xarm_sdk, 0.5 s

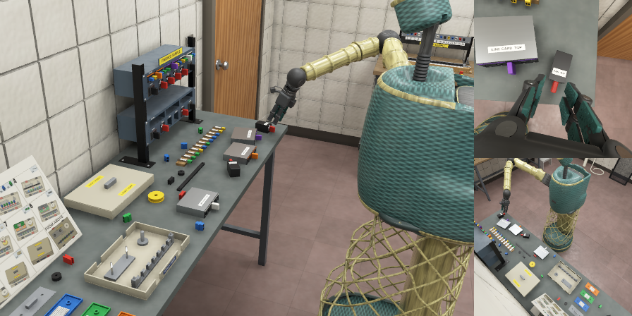R 636 -424 967, 37 -6 -93, -17 -99 0, 38. Base. Camera 84 1637 1851, 30 -83 -46, -93 -35 4
arm.set_servo_cartesian([636.4, -424.0, 967.5, -179.9, -22.2, -9.7])
arm.set_gripper_position(289)
base.move(0.0, 0.0, 0.0)

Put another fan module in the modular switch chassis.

arm.set_servo_cartesian([632.9, -427.7, 960.7, -180.2, -21.8, -9.7])
base.move(-0.1, 0.0, 0.0)
